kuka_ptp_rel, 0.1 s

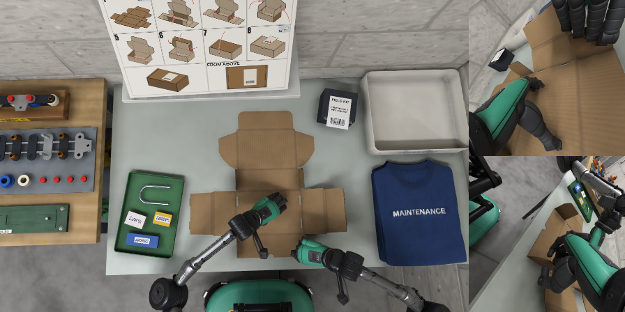R joints 62 57 -41 130 83 -83 -29, 421 -127 54, 20 -17 -97, 6 99 -16, 11, tips 18 28 106, 17 65 107, 6 43 74, -10 40 66, -21 39 59. L joints 64 25 -48 100 60 -77 -7, 542 -4 9, 1 0 -100, -49 87 -1, 96, tips 11 20 118, 19 -112 119, 3 -117 117, -12 -117 116, -28 -114 95. Torso joints 155. Base. Camera 510 113 1211, 20 -1 -98, -3 -100 0

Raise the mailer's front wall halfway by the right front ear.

R: PTP_REL {A1 -0.14, A2 -0.18, A3 -0.28, A4 -0.10, A5 -0.40, A6 0.18, A7 0.00}
R: GRIP(6.6)
R: SET_thumb({thumb_x 0.0, thumb_y 4.7, thumb_z -1.5})
R: SET_index({index_x 1.0, index_y -4.0, index_z -1.3})
R: SET_middle({middle_x 0.0, middle_y -1.1, middle_z -2.3})
R: SET_ring({ring_x 0.0, ring_y 0.0, ring_z -1.6})
R: SET_little({little_x 0.3, little_y 0.0, little_z -1.9})
